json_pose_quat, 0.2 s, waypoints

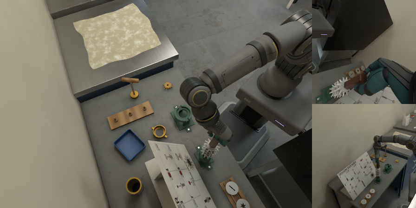R 486 -22 268, 1 0 -100, -8 100 0, 15, tips 12 19 105, 13 58 106, 5 36 62. Camera 741 7 888, -29 -37 -88, -72 70 -5
{"arm": {"position": [0.486, -0.022, 0.268], "rotation": [0.003, -0.041, 0.999, -0.002], "gripper": 0.015, "thumb": [0.012, 0.019, 0.105], "index": [0.013, 0.058, 0.106], "middle": [0.005, 0.036, 0.062]}}

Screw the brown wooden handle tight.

{"arm": {"position": [0.485, -0.023, 0.268], "rotation": [0.000, -0.091, 0.996, -0.003], "gripper": 0.000, "thumb": [0.012, 0.024, 0.105], "index": [0.013, 0.050, 0.105], "middle": [0.005, 0.037, 0.061]}}
